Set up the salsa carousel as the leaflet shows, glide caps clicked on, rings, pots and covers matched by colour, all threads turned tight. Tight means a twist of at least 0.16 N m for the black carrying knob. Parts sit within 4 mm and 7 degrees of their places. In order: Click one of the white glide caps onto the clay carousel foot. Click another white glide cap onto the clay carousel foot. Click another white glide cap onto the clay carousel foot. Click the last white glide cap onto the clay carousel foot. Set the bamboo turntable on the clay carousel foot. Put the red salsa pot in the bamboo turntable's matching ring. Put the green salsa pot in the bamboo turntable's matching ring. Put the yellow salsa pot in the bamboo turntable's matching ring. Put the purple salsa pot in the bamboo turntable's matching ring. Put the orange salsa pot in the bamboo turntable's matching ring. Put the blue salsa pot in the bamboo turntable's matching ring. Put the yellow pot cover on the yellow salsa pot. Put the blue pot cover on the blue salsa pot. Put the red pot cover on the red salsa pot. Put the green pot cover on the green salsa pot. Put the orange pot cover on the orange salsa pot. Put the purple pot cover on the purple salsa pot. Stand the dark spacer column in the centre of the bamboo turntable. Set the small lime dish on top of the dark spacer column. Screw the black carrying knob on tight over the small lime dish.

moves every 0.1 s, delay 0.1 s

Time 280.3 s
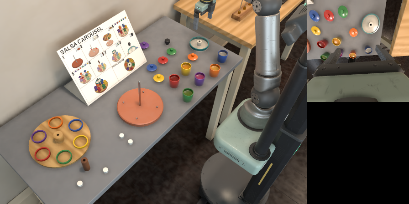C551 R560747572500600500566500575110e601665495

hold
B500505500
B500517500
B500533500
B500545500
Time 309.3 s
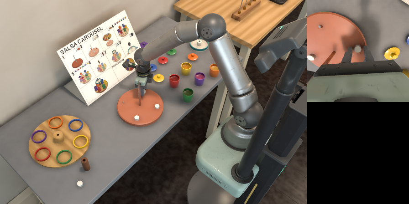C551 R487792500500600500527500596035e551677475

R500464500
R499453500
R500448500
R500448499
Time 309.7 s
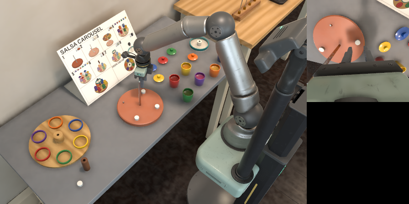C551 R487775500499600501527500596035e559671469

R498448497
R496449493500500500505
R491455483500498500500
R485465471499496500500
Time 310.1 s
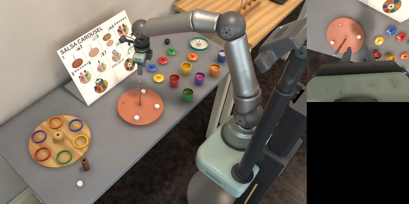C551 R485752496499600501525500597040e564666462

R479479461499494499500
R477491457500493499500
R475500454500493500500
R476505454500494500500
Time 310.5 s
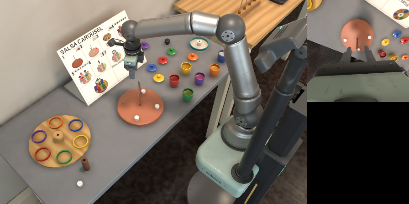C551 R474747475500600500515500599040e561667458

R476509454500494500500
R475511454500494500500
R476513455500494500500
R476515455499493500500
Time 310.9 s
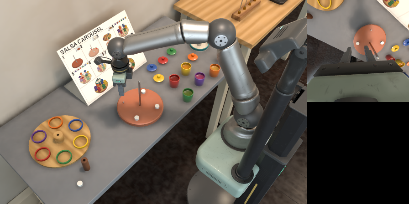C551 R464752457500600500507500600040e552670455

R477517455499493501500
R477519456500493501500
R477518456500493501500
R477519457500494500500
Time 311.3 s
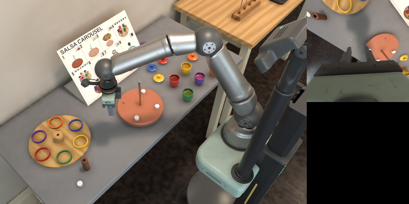C551 R454759437500600500496500600040e540676451

R477519456500494500500
R477519456500494500500
R477519456500494500500
R477519457500493501500e472526484
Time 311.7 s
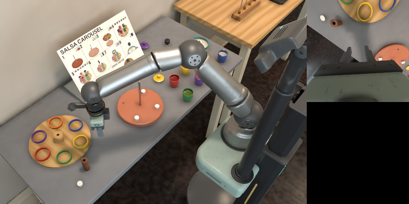C551 R444768418501600500487500599040e527686443

R477519456500493501500
R477518457500494500500
R477519455499494500500
R477520457499494501500
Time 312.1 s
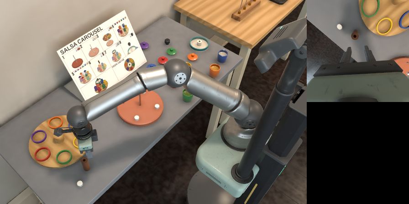C551 R434776398501600500477500597040e515700433

R478520459500494501500
R480521461500494501500
R487521474500496501500
R494520489
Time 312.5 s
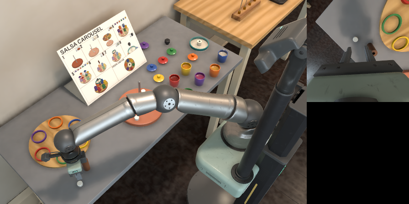C551 R426786382500600500469500595040e508717420

R497511497
R499504499500500500500
hold
hold
hold
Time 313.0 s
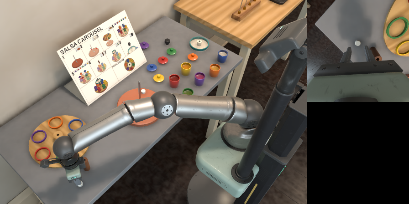C551 R425788381500600500469500595040e507719419

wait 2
R500508500
R500518500
R500526500
R500529500
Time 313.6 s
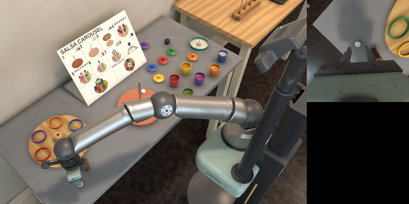C551 R426795381500600500469500595040e506721419

R500522500
R500513500
hold
R500501500
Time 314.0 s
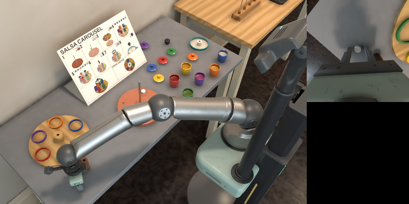C551 R425802381500600500469500595040e505724419

R500500500500500500460
hold
hold
hold
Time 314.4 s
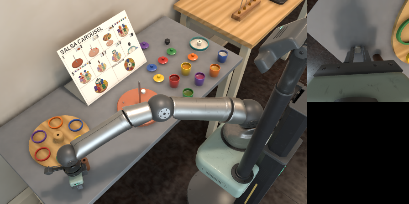C551 R425802381500600500469500595021e505724419

hold
hold
R500490501
R501479502
R503466507
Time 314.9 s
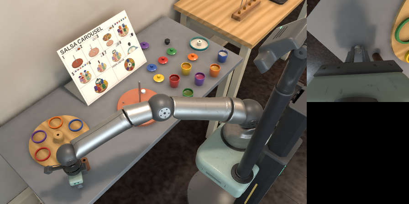C551 R426796382500600500469500595020e506721420

R505459514500501500500
R509459525500505500500
R513468535500509499500
R516478542500511499500
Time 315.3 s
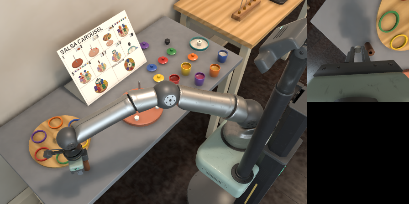C551 R429781392500600500476500597020e511707427

R517486546500511500500e518468533
R518491548500510500500
R519495548500509499500
R519499547500510499500
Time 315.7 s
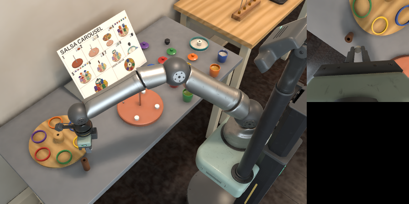C551 R437777413500600500491500600020e520694441

R518501548500512500500
R518504549500512500500
R518506548500512500500
R517507548500511500500
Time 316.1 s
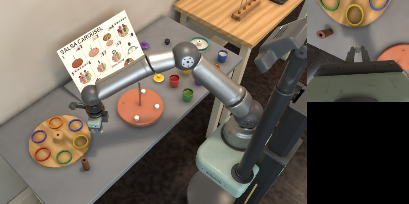C551 R445778435499600500510500600020e528686451

R518507547500510499500
R518507548500510499500
R518507548500511500500
R518507548500511500500
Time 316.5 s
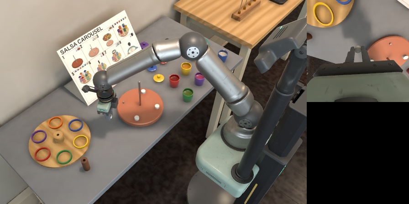C551 R454782459500600500528500596020e534683459

R518508548500511500500
R518507547500510500500
R517506545501510500500
R513505535501508500500
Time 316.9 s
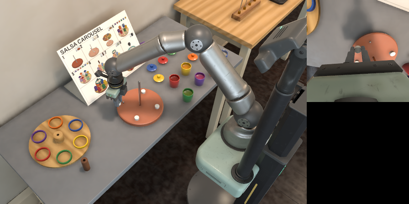C551 R460785477500600500541500591020e539681466

R509504524500505500500
R505502512500503500500
hold
hold
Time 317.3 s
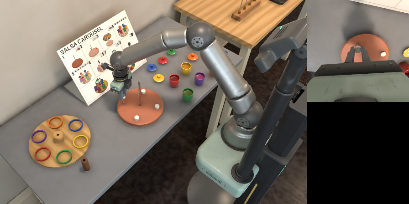C551 R463786484500600500546500589020e540682468

hold
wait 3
R500507500e498504505
R500515500
R499519500
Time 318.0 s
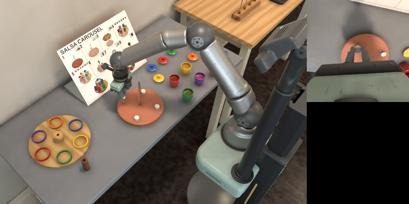C551 R463788483500600500546500589020e539683469

R499518499
R500514500
R500509500
R500507500
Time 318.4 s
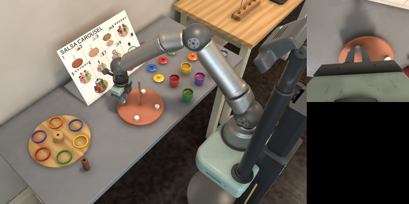C551 R463795483500600500546500589020e537685470

R500507500
R500506500
R500508500
hold
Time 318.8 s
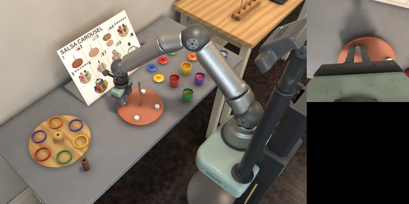C551 R463796483500600500546500589020e536686470

R500507500
R500503500
R500499500
R500498500
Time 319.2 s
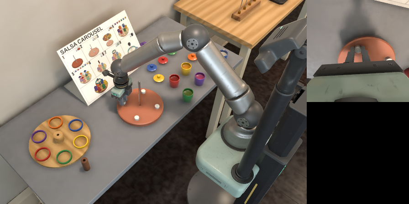C551 R463796483500600500546500589020e536686470

hold
hold
R500498500500500500515
hold
hold
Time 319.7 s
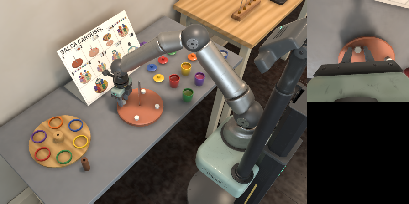C551 R463796483500600500546500589035e536686470

hold
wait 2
R499491499
R496481497
R485475489502497504500
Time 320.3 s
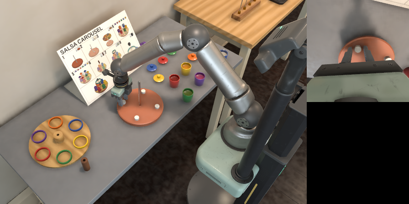C551 R462793483500600500546500589035e537684469

R471475481504495509500
R463477474505494511500
R460482472505494511527
R458486471504494511500
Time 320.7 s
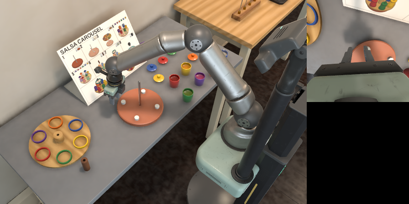C551 R449782474486599505539500592035e536682462

R458491471504493512500
R458496471504493513500
R457499470503493514500
R455501468503492515500
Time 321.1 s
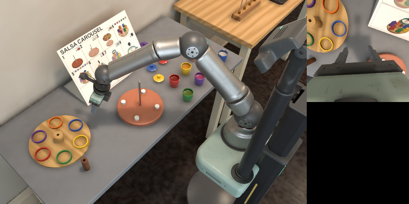C551 R431779461468594509529501596062e530685455

R455503468503492515500
R455503468503493515500
R455503468503493515500
R456502467504492514500
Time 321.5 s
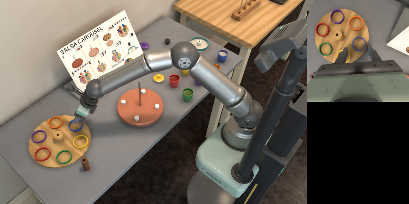C551 R411780446447585508517502598062e522692447

R458502469503493513500
R466501476502495511500
R477501485502496508500
R489500493501498505500
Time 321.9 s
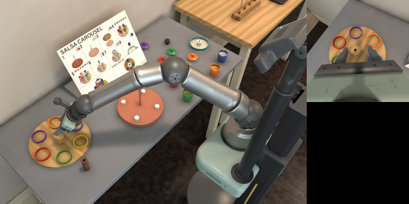C551 R395780434433574505508500600062e515700439

hold
hold
R500500500
hold
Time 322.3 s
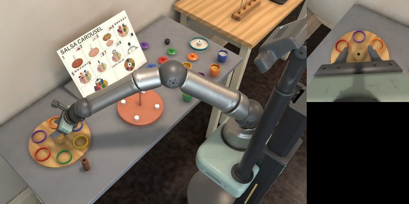C551 R393781433431572505507500600062e515700438

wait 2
R500506500
R500514500
R500524499
R500529500
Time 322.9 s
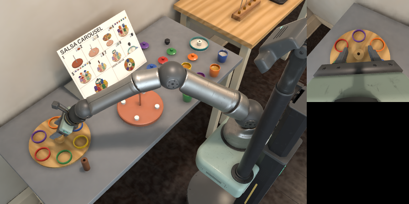C551 R393785433431572504507500600062e514702437

R500528500
R500522500
R500515500
R500510501
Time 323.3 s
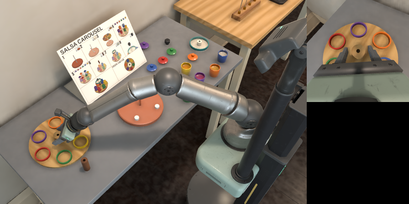C551 R393796433431572504507500600062e511707435

hold
hold
hold
R500500500500500500464
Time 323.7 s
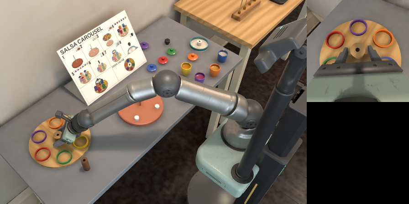C551 R393798433431572505507500600062e510708434

hold
hold
hold
hold
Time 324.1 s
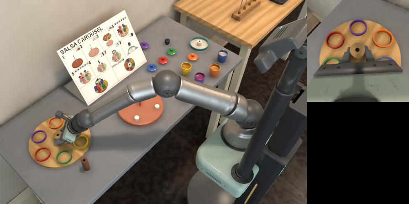C551 R393798433431572505507500600039e510708434

hold
R501491500
R502480501
R508465504
R517458509
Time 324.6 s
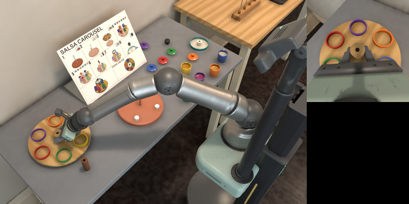C551 R395788434431572505507500600039e514702436

R526458514500502500500
R533465518500504500500
R536469520500505500500e532464504
R537469521500504500500
